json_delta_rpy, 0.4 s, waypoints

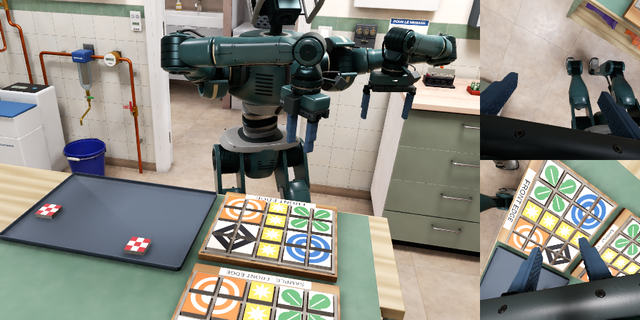R 491 -97 265, 0 -1 -100, 95 31 0, 50. L 320 241 244, 0 1 -100, -22 -98 0, 110. Base. Camera 1247 -456 640, -85 25 -46, 26 96 3

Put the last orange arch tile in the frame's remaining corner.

{"done": true}
